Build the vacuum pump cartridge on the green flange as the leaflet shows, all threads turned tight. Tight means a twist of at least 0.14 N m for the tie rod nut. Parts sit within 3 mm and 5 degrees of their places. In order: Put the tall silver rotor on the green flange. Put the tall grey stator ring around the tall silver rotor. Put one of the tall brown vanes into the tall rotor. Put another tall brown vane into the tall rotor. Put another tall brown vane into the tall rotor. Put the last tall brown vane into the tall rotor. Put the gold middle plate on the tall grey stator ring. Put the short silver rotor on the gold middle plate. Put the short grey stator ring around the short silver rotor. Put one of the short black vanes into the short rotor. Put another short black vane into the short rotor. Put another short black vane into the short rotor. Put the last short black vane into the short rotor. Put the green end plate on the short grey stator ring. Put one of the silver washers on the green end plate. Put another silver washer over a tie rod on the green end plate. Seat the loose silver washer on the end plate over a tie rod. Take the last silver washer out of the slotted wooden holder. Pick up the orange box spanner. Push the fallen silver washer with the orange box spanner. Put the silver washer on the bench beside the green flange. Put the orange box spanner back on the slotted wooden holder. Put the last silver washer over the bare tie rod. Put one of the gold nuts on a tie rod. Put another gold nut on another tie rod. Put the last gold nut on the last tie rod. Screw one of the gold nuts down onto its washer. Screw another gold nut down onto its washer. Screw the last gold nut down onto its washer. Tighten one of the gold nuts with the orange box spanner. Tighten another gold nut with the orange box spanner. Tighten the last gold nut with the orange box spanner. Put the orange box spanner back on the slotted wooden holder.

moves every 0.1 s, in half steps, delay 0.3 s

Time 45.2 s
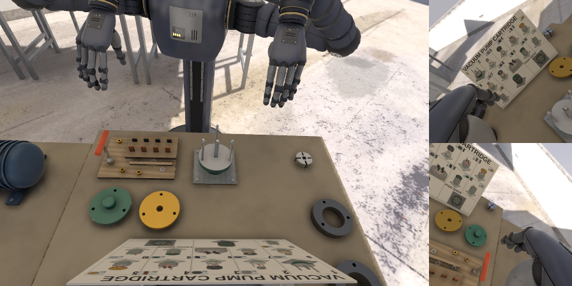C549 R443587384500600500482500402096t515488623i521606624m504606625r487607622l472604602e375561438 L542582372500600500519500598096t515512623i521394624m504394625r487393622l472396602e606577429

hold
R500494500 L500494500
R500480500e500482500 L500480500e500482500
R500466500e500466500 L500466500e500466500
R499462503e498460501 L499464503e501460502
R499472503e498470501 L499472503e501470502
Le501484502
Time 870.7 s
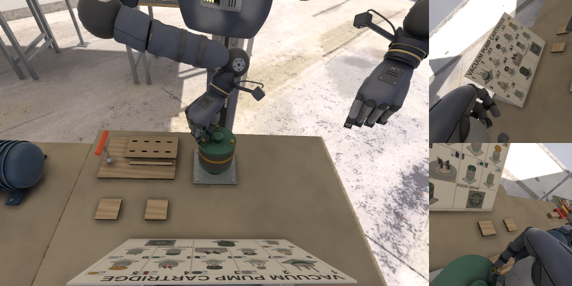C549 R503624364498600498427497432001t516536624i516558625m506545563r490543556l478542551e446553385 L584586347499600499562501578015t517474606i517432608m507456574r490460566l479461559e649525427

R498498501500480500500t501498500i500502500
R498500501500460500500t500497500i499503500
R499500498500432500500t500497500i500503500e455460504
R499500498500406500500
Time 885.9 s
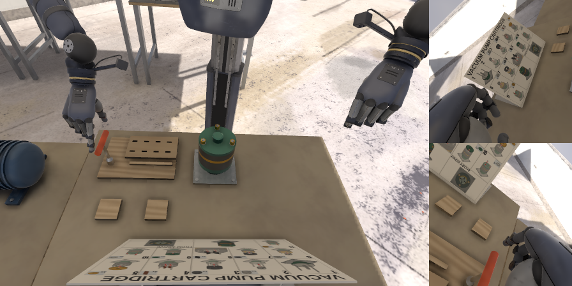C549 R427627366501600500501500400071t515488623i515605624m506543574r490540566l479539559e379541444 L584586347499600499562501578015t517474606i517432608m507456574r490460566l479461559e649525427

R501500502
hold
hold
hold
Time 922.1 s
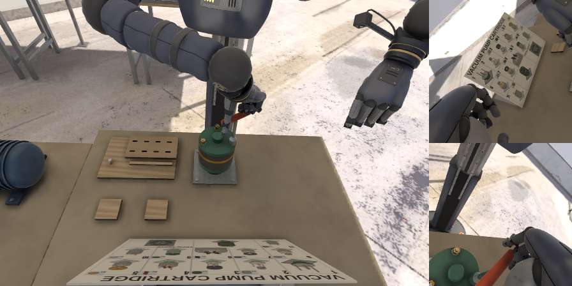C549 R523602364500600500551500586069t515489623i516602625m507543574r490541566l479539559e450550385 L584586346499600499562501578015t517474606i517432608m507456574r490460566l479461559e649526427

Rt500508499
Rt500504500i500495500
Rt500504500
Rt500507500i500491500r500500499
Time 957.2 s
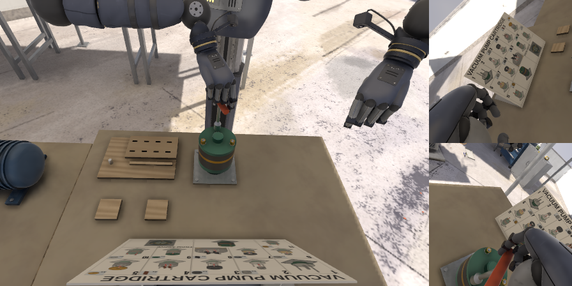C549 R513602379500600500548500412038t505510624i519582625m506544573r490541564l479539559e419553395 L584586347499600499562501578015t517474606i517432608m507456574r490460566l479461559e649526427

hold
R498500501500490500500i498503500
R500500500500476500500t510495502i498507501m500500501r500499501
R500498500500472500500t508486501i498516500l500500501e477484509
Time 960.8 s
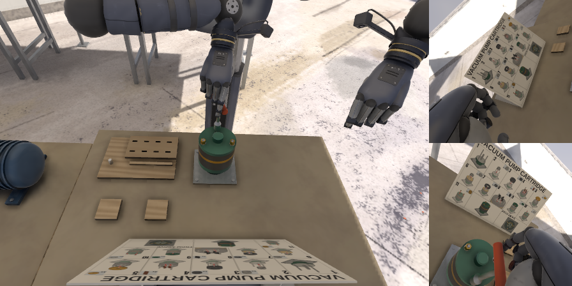C549 R513602379500600500484500401053t515500625i515592626m506544574r490540566l479539560e438553387 L584586347499600499562501578015t517474606i517432608m507456574r490460566l479461559e649526427

R500500500500496500500t500497499i500504499m500500501r500500501l500500501
R499500503500492500500
R498498501500486500500
R500498500500482500500
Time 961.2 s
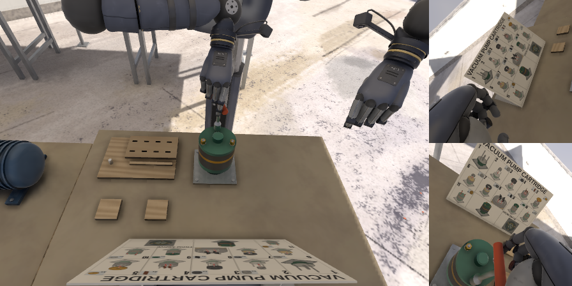C549 R513602379500600500486500401042t515508625i515586626m506544574r490540565l479539559e438551387 L584586347499600500562501578015t517474606i517432608m507456574r490460566l479461559e649526427

R498500501500480500500
R498500501500480500500
R500500500500484500500
R500500500500490500500
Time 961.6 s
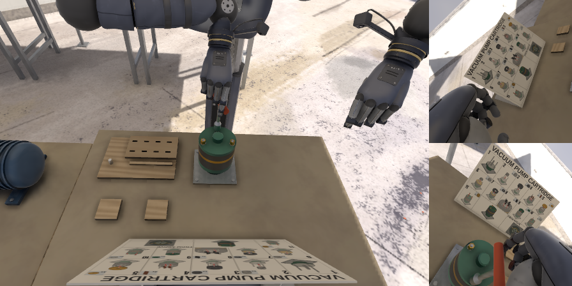C549 R513602379500600500499500400049t515504624i515591625m506544575r490540566l479539560e434550388 L584586347499600499562501578015t517474606i517432608m507456574r490460566l479461559e649526427

hold
hold
R501500502502502499500t500496500i500503500
Rt500488500i500510500
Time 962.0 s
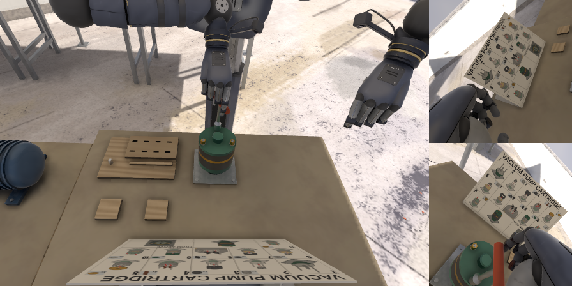C549 R513602379500600500507500400049t515503624i515591625m506544575r490540566l479539560e432549388 L584586347499600499562501578015t517474606i517432608m507456574r490460566l479461559e649526427

R500500500t500485499i500516498
Ri500510498
R500500500500498500500
R500500500500496500500
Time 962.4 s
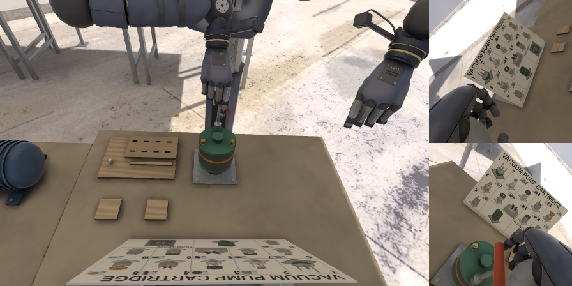C549 R513602379500600500506500400069t515490624i515605624m506544575r490540566l479539560e432549388 L584586347499600499562501578015t517474606i517432608m507456574r490460566l479461559e649526427

R500500500500494500500
R500500500500492500500
R498500501499488498500
R498500501499482498500
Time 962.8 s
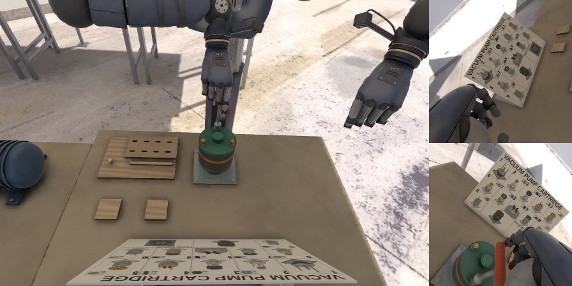C549 R513602379500600500509500400071t515488623i515604624m506544575r490540566l479539560e431549389 L584586347499600499562501578015t517474606i517432608m507456574r490460566l479461559e649526427

R500498500500476500500e476484507
R501498497500472500500
R501498497500470500500
R501498497500472500500
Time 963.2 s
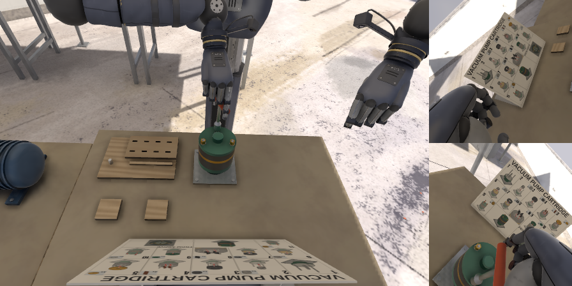C549 R513602379500600500525500403071t515488623i515604624m506544575r490540566l479539560e427547390 L584586347499600499562501578015t517474606i517432608m507456574r490460566l479461559e649526427

R500498500500482500500
R500500500500490500500
R500500500
hold
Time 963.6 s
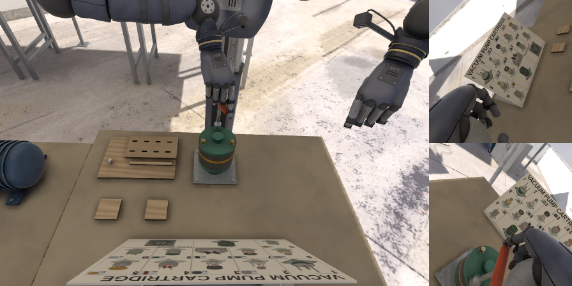C549 R513602379500600500541500409071t515488623i515604624m506544575r490540566l479539560e423545392 L584586347499600500562501578015t517474606i517432608m507456574r490460566l479461559e649526427

hold
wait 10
Rt500509501i500495501
hold
Rt500508501
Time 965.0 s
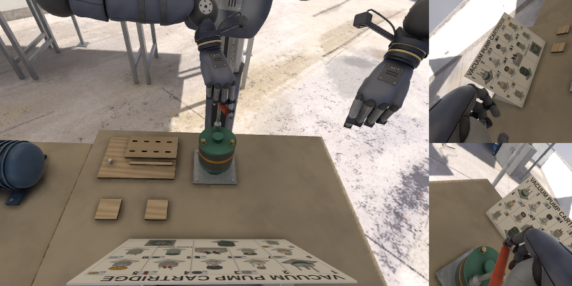C549 R513602379500600500542500409070t515488623i515604624m506544575r490540566l479539560e422545392 L584586347499600499562501578015t517474606i517432608m507456574r490460566l479461559e649526427

Rt500504501m500500499
Rt500508502i500495501m500500498r500500498l500500498
Rt500513503i500490502m500500497r500500497l501500497
Rt500514503m500500497
R498502501m500500497r500500497l501501497
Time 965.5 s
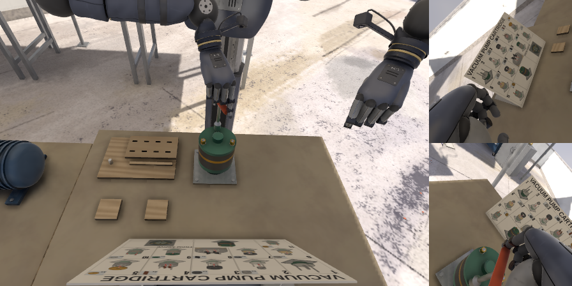C549 R514602378500600500542500409063t515493624i515599626m506544574r490540566l478539560e422545392 L584586347499600499562501578015t517474606i517432608m507456574r490460566l479461559e649526427

Rt500514502m500500497r500500497
Rm500500497l500500498
Ri500492502m500500497r499500497l500500498
hold
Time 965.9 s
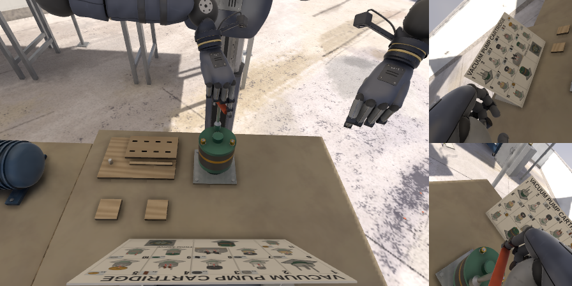C549 R514602379500600500542500409062t515493624i515598626m506544569r491540561l479540555e422545392 L584586347499600499562501578015t517474606i517432608m507456574r490460566l479461559e649526427

Rm500500497r500501497l500501498
hold
Rm500500497r500501498l500501498
hold
R500500500
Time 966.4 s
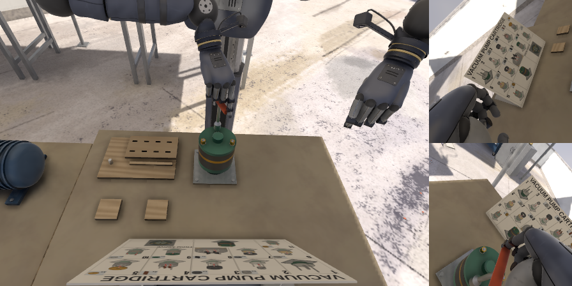C549 R513602379500600500542500409061t515495624i515598626m506544566r490541558l479540553e422545392 L584586347499600499562501578015t517474606i517432608m507456574r490460566l479461559e649526427

R500498500m500501499r500501499l500501499
R500496500
R500494500
R500492500
R500490500
R500490500
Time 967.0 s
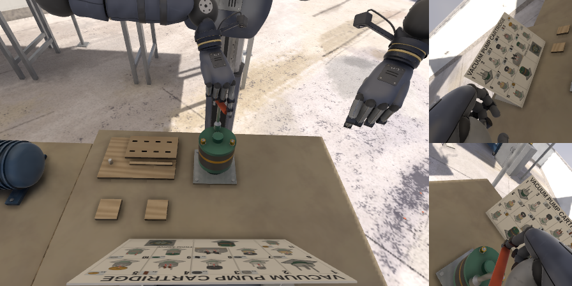C549 R513601379500600500542500409062t515495624i515598626m506545563r490542556l478542551e422545392 L584586346499600500562501578015t517474606i517432608m507456574r490460566l479461559e649526427

hold
hold
hold
Rt501517502i500487502r499501500
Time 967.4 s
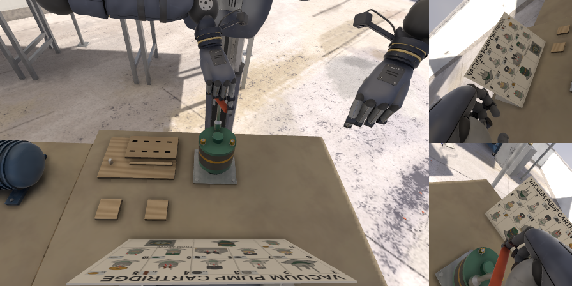C549 R513600378500600500542500409062t515495624i515598626m506545563r490542556l478542551e422544392 L584586347499600499562501578015t517474606i517432608m507456574r490460566l479461559e649526427

Rt501519502i500485502
hold
hold
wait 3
R498500504
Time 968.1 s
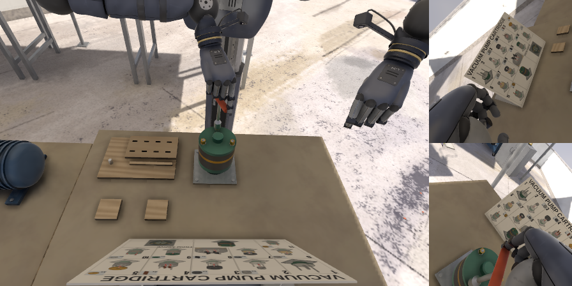C549 R514600378500600500542500409062t516494624i515597626m506545563r490543556l478542551e422544392 L584586346499600500562501578015t517474606i517432608m507456574r490460566l479461559e649526427

hold
hold
hold
R498502501
R500504500
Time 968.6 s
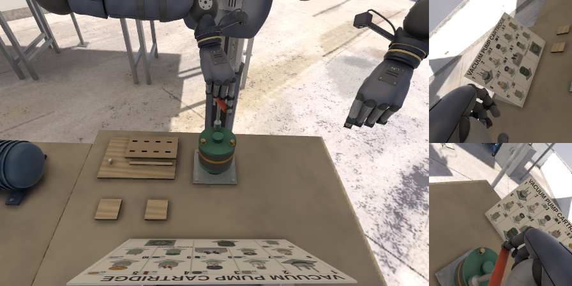C549 R513600379500600500542500409062t516494624i515597626m506545563r490543556l478542551e422544392 L584586346499600500562501578015t517474606i517432608m507456574r490460566l479461559e649526427

R500506500
hold
R498502501
hold
Rt499520502i500488502
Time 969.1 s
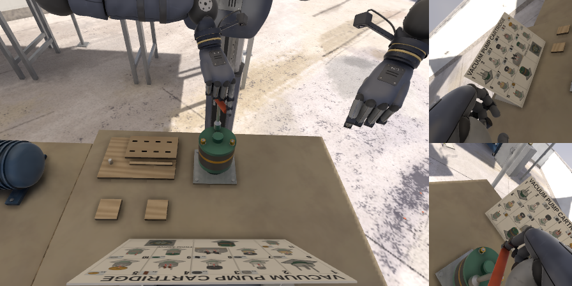C549 R513601379500600500542500409062t516494624i515597626m506545563r490543556l478542551e422545392 L584586346499600500562501578015t517474606i517432608m507456574r490460566l479461559e649526427

hold
Rt499515502i500491502
Rt500505501i500497501
R500502500t501499500i500501500
Rt501498500i500502499
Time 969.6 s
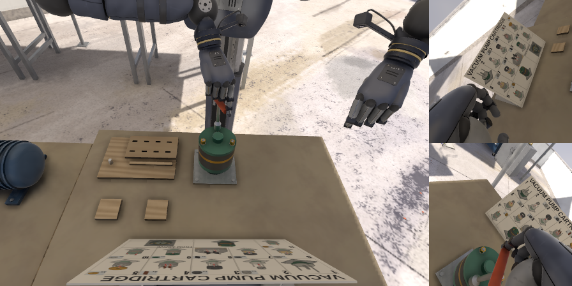C549 R513601379500600500542500409062t515494624i515597626m506545563r490543556l478542551e422545392 L584586347499600499562501578015t517474606i517432608m507456574r490460566l479461559e649526427

Rt500497500i500503499
Rt500497499
hold
Ri500503499
Rt500499500i500504499
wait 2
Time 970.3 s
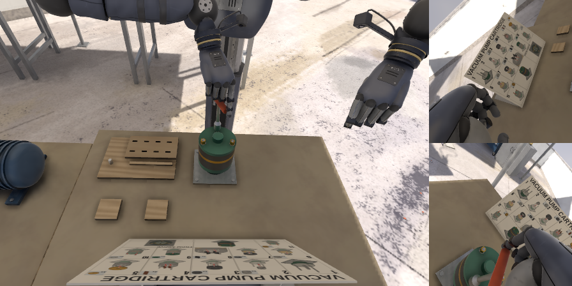C549 R513601379500600500542500409067t516489623i515598626m506545563r490543556l478542551e422545392 L584586347499600499562501578015t517474606i517432608m507456574r490460566l479461559e649526427

Rt500499500m500499502r500499502l500499501
hold
R500500500m500500502
R500504500l501500501
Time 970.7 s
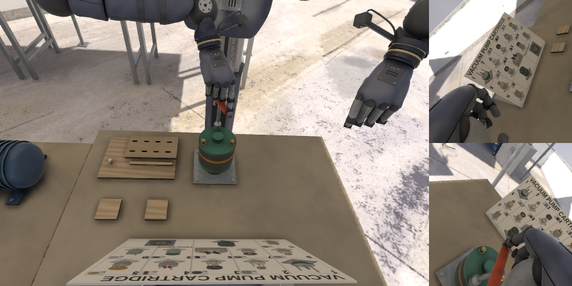C549 R513601379500600500542500409070t516488623i515602625m506544563r490543557l478542551e422545392 L584586347499600499562501578015t517474606i517432608m507456574r490460566l479461559e649526427

R500506500
R500504500
hold
R498502501
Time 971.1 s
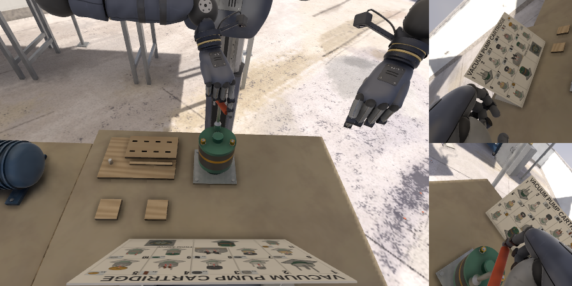C549 R513602379500600500542500409071t516487623i515602625m506544565r490542558l478541552e422546392 L584586347499600499562501578015t517474606i517432608m507456574r490460566l479461559e649526427

hold
hold
Ri500501500m500499502r500500502l500499501
R500500500
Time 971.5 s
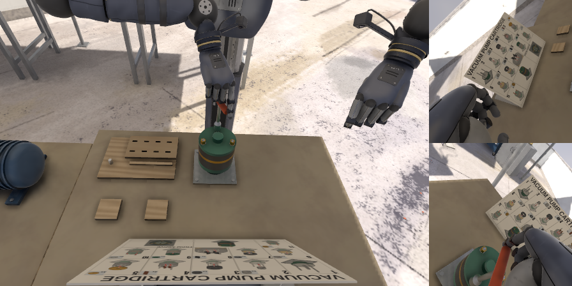C549 R513602379500600500542500409071t516487623i515602625m506544565r490542558l478541553e422546392 L584586347499600499562501578015t517474606i517432608m507456574r490460566l479461559e649526427

Rl500500501
Rl500500501
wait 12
Rt499510502i500496501m500500507r500498506l501499505
hold
Rt499506501i500499500
Rt500506502i500497501m500501501
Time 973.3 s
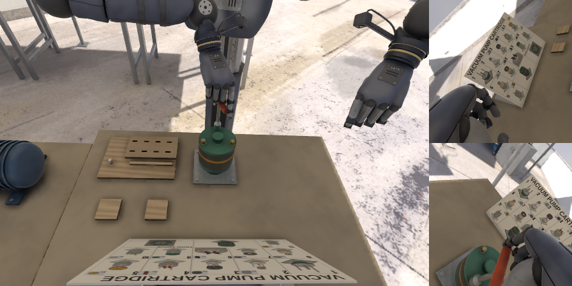C549 R513602379500600500542500409070t516487623i515602625m506543568r490542561l478540554e422546392 L584586347499600499562501578015t517474606i517432608m507456574r490460566l479461559e649526427

Rt501510503i500492502m500500497r500500497l500500498
Rt501514503i500489502l501500497
Rt501515503i500491502m500500497
Ri500491502m500500497r500500497l501501498
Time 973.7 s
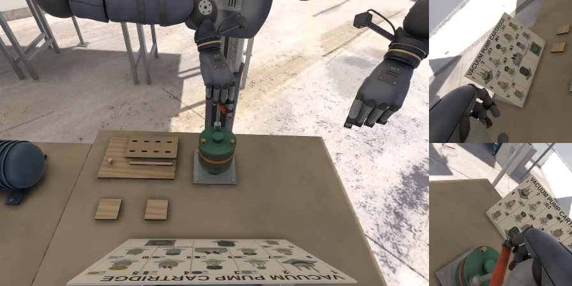C549 R513602379500600500542500409066t515491624i515599626m506544574r490540566l479539559e422546392 L584586347499600499562501578015t517474606i517432608m507456574r490460566l479461559e649526427

Rt500511502i500490502m500500497l501501498
hold
Ri500490502m500500497r500500497l500500498
hold
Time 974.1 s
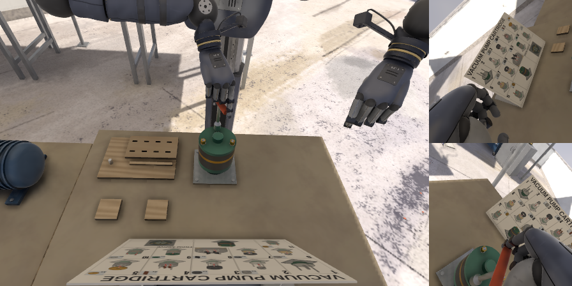C549 R513602379500600500542500409061t516495625i515599626m506544569r490540562l479540556e422546392 L584586347499600499562501578015t517474606i517432608m507456574r490460566l479461559e649526427

Rm500500497r500501497l500500498
hold
R500502500m500501498r500501498l500501498
R500500500
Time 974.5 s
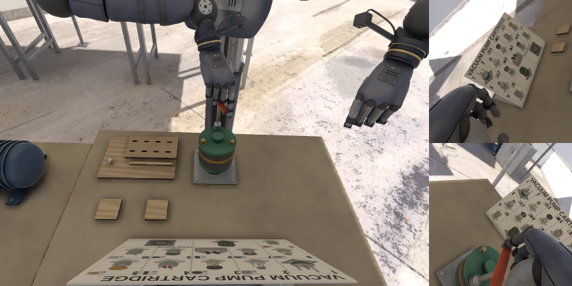C549 R513602379500600500542500409062t515494625i515599626m506544564r490541558l478541552e422546392 L584586347499600499562501578015t517474606i517432608m507456574r490460566l479461559e649526427

hold
R500496500i500489502m500501499r500501499l500501499
R500494500
R500494500
R500494500r499502499
hold
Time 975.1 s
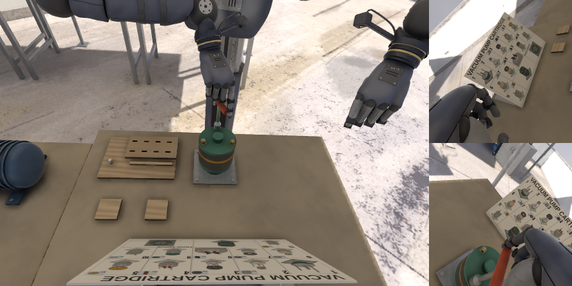C549 R513602379500600500542500409062t515495625i515598626m506545563r490541556l478542551e422545392 L584586347499600500562501578015t517474606i517432608m507456574r490460566l479461559e649526427

hold
hold
Rt500506501i500493501
R498500501t500501500i500498500
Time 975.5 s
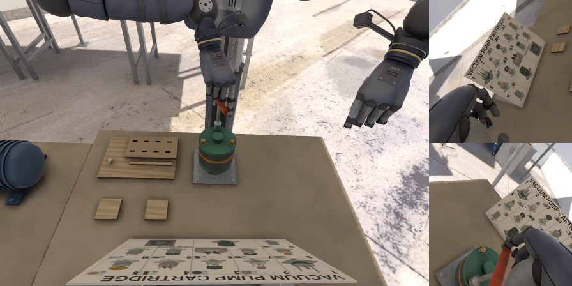C549 R513601379500600500542500409062t515495625i515598626m506545563r489543555l478542550e422545392 L584586346499600499562501578015t517474606i517432608m507456574r490460566l479461559e649526427

R498502501t500499500i500501500e500496500
R498502501500502500500t500498500i500503500e502494499
R497502499t500497499i500503499
R497506499500502500500t500497499i500502499
R497506499i500503499
R498504501i500505499
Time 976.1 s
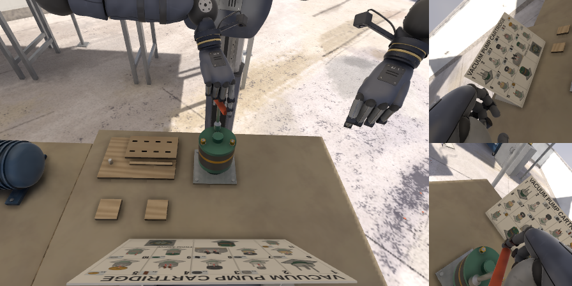C549 R513601379500600500541500409065t515492624i515600626m506545563r489543555l478542550e422544392 L584586347499600499562501578015t517474606i517432608m507456574r490460566l479461559e649526427

R498502501i500505498
Ri500503499m500499502r500499501l500499501
Rt500499500m500499504r500499502
Ri500501500m500499505r501497503l501497503
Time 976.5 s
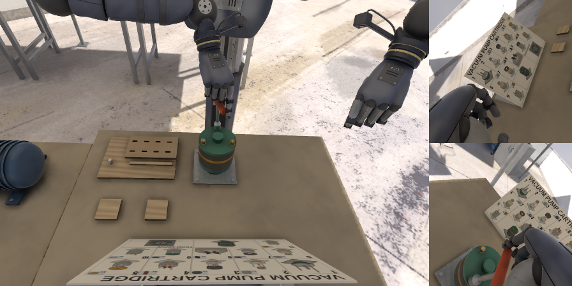C549 R513602379500600500541500409069t515490624i515602625m506545563r489543555l478542550e422545392 L584586347499600500562501578015t517474606i517432608m507456574r490460566l479461559e649526427

Rt500499500i500501500m500500506r500499505l501498505
Rt500499500m500500506r500499504l501499503
Rt500503501i500496501m500500506r500500507l501500506
R500500500t500505501i500495501
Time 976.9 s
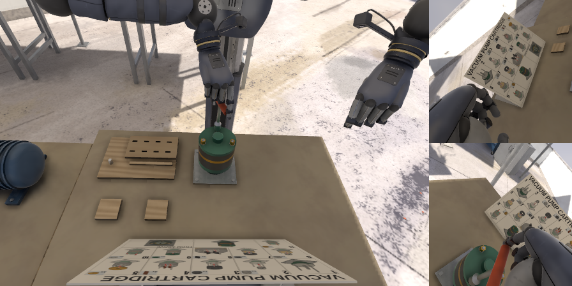C549 R513602379500600500541500409071t515489623i515605624m506544569r490541559l478539554e422545392 L584586347499600499562501578015t517474606i517432608m507456574r490460566l479461559e649526427

R503500501t500504501i500501500
Rt500504501i500496501
Rt500511502i501489502m500500497r500500498l500500498
Rt500517503i501482503r500500497
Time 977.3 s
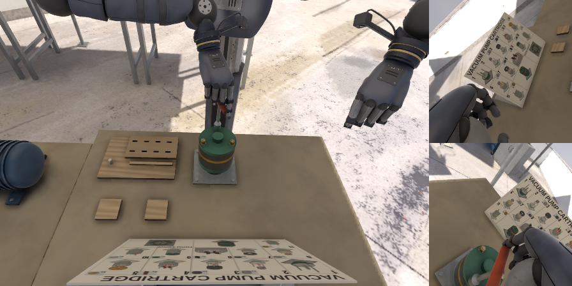C549 R513602378500600500541500409067t515491624i515601625m506544574r490540566l479539559e422545392 L584586347499600499562501578015t517474606i517432608m507456574r490460566l479461559e649526427

Rt500519504i500483503m500500497r500500497l501500497
Rm500500497r500500497l501501497
Ri500486502m500500497r500500497
Rm500500497r500500497l500500498
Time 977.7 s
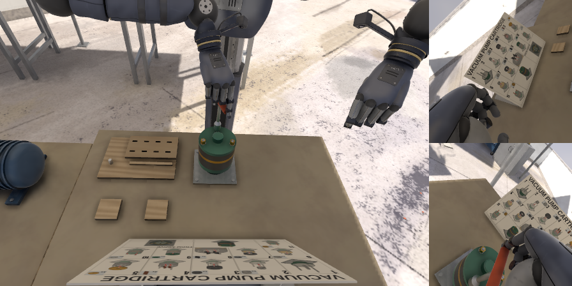C549 R513602378500600499541499409064t515491624i515597626m506544572r490541564l479539558e422545392 L584586346499600500562501578015t517474606i517432608m507456574r490460566l479461559e649526427

Rt501517504i501488502m500500497r500500497l500500498
Rt500511503i500494501m500500497l500500498
Rt501508502i500498500r500501499l500501499
Rt501510503m500500501
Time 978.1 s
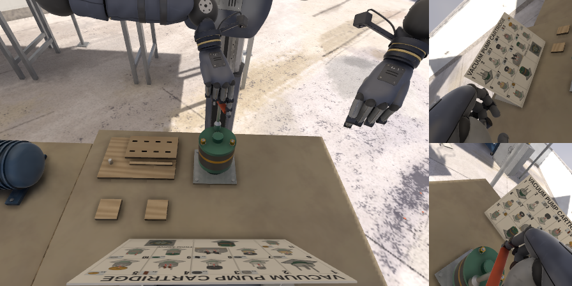C549 R513602378500600499541499409065t515490624i515597626m506544568r490540560l479540555e422545392 L584586347499600499562501578015t517474606i517432608m507456574r490460566l479461559e649526427

Rr500501501l500500501
R498504501i500496501l500500502
Rm500500501r500500502
Rt500507502i500497501r500500501
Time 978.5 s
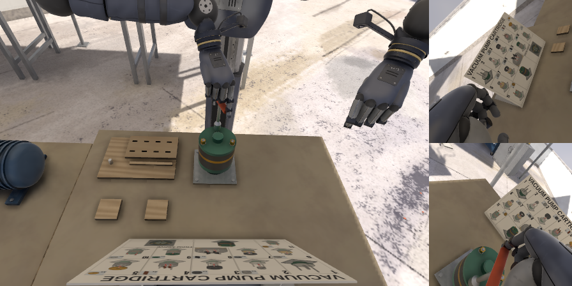C549 R513602378500600499541499409066t515490624i515598626m506544567r490541560l479540554e422545392 L584586347499600499562501578015t517474606i517432608m507456574r490460566l479461559e649526427

R498502501501502502500t500502500i500499500r500500499l500500499
Rt500499500i500501500m500500499
R500500500500502500500t500497499i500502499
Rt500496499i500503499
R499498503
hold
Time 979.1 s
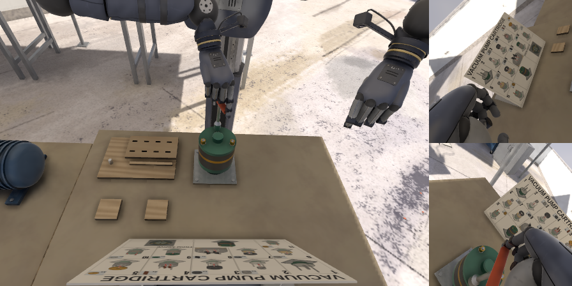C549 R513602378500600500540500408067t515489623i515599626m506544567r490541559l478541554e422545392 L584586346499600500562501578015t517474606i517432608m507456574r490460566l479461559e649526427

R500498500500502500500i500503499
Ri500504499
R500500500
Ri500503499m500500501r500500501l500500501
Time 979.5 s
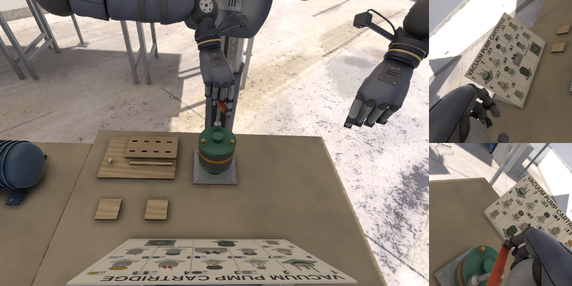C549 R513601379500600500539500408070t515487623i515599626m506544567r490541559l478541554e423545392 L584586347499600499562501578015t517474606i517432608m507456574r490460566l479461559e649526427

Rt500501500i500502499m500500504r500500502l500500502
Rm500499505l500500503
Ri501502499m500500505r500500502l500500502
Rm500500503r499500502l500500502
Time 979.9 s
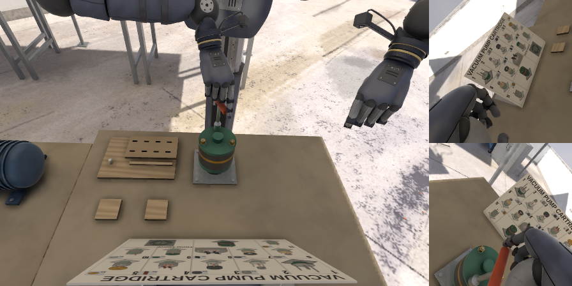C549 R513601379500600500539500408071t515487623i515603625m506544568r491541560l478540555e423545392 L584586347499600499562501578015t517474606i517432608m507456574r490460566l479461559e649526427

Ri500501500m500500502
Ri500501500r500500502
Rr500500502l501500501
Rr500500502
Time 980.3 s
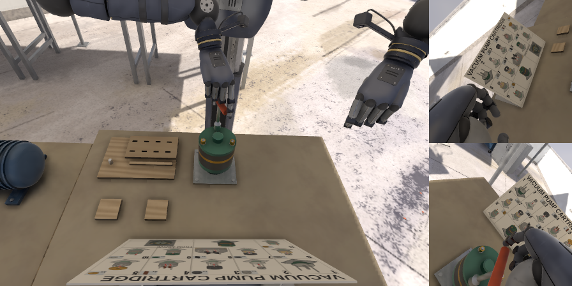C549 R513601379500600500539500408071t515488623i516605624m506544573r490541562l478540557e423545392 L584586347499600499562501578015t517474606i517432608m507456574r490460566l479461559e649526427

Rl500499501
Rr500499501l500499501
Rr500499501
hold
hold
